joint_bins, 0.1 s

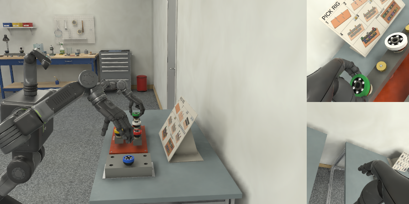R joints 134 71 -96 101 -103 96 -128, 474 -430 321, 0 0 -100, 88 -47 0, 96, tips 15 -12 123, 21 106 124, 4 106 125, -13 107 122, -28 104 102. L joints 91 72 -80 80 96 -59 -14, 557 457 121, 0 0 -100, -94 34 0, 48, tips 15 -14 124, 24 -77 125, 6 -77 125, -10 -42 56, -22 -41 51. Torso joints 225. Base. Camera 535 -1391 706, 7 96 -26, 100 -8 -1

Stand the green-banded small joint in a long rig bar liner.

128 128 128 128 128 128 128 255 128 128 128 128 128 128 128 128 128 128 128 128 128 128 128 126 128 128 128 128 130 128 88 127 132 129 129 126 129 128 125 129 128 127 128 128 128 128 128 128 128 128
